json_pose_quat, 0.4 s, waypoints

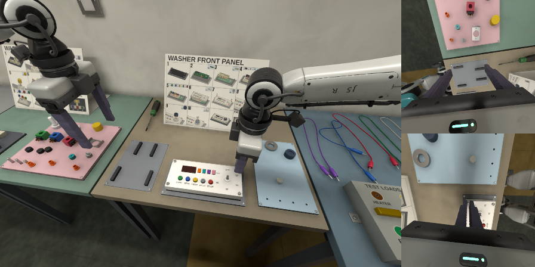R 420 -101 48, 0 0 -100, -97 23 0, 7. L 462 305 148, 0 0 -100, 99 -10 0, 101. Base. Camera 151 4 452, 71 3 -70, 4 -100 0
{"right": {"position": [0.420, -0.101, 0.048], "rotation": [0.001, -0.621, 0.784, 0.000], "gripper": 0.007}, "left": {"position": [0.462, 0.305, 0.148], "rotation": [0.000, 0.743, 0.669, 0.001], "gripper": 0.101}, "base": [0.000, 0.000, 0.000]}

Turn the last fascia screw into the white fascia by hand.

{"right": {"position": [0.420, -0.102, 0.047], "rotation": [0.002, -0.230, 0.973, 0.001], "gripper": 0.000}}
